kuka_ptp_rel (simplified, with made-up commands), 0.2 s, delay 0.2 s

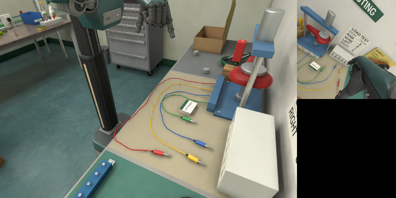R joints -12 129 23 124 94 -50 57, 474 -219 390, 0 0 -100, 100 0 0, 72, tips 15 -12 123, 16 105 124, 6 44 75, -10 40 66, -22 39 61. Torso joints 728. Base. Camera 734 -684 554, -42 66 -62, 86 51 -4

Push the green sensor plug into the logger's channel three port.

PTP_REL {A1 -0.41, A2 -3.64, A3 -0.46, A4 0.08, A5 -3.12, A6 -1.29, A7 1.84}
GRIP(71.9)
SET_torso({t1 -0.8})
